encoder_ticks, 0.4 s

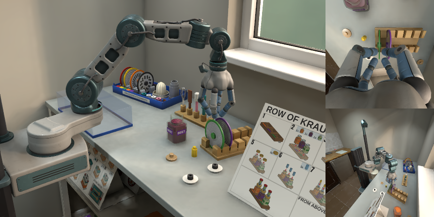R joints -13 52 34 69 -1 77 15, 580 -258 167, 0 0 -100, 59 -81 0, 22, tips 0 -21 158, 21 0 157, 0 20 157, -21 0 157. Torso joints 588. Base. Camera -302 -1128 701, 55 74 -39, 80 -60 -1
1905,2641,2431,2836,2042,2923,2220,22,0,-21,158,21,0,157,0,20,157,-21,0,157,588,0,0,2048

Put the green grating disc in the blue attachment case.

1889,2660,2452,2878,2044,2861,2220,26,0,-23,158,23,0,157,0,22,157,-23,0,157,588,0,0,2048
